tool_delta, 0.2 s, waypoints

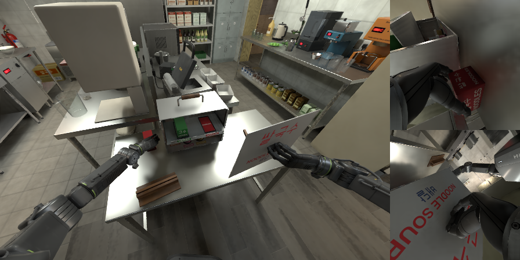R 305 410 328, -44 -3 90, -90 0 -44, 35, tips 12 19 104, 18 52 104, 1 82 105, -11 58 102, -23 60 92. L -266 622 538, -33 51 80, -93 0 -38, 78, tips 12 6 104, 18 -84 105, 4 -84 106, -11 -85 103, -23 -83 88. Base. Camera 671, 0 70 72, 100 0 0

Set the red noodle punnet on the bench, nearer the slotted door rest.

R499500500500500500485t502533486i499500500m503462490r500500500l500501500 L500500500500500500494t500495500i499506500m500504500r500504499l500506502
